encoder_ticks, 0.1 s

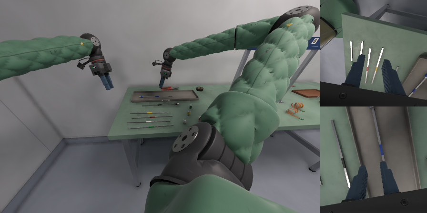R joints 37 125 -48 115 123 -61 -39, 451 -733 914, 23 15 -96, 54 -84 0, 24. L joints 106 -16 -88 66 -56 99 -65, 600 -425 990, -33 5 -94, 48 -85 -21, 32. Torso joints 451. Camera 101 -86 1229, 40 -72 -56, -88 -48 0
2467,3475,1497,3359,3450,1356,1602,24,3258,1871,1049,2799,1409,3174,1311,32,451

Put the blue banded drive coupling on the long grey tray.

done
